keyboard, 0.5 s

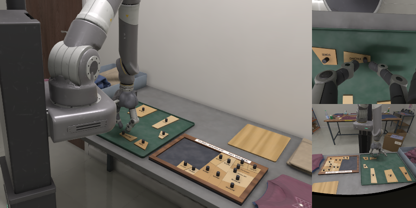R -91 656 1241, -1 100 1, -78 -2 62, 22, tips 0 -24 176, 30 125 157, 0 22 178, -30 125 157. Base. Camera 713, 3 40 92, 100 -8 0

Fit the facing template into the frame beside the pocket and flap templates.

> a2 f2 w2 q1
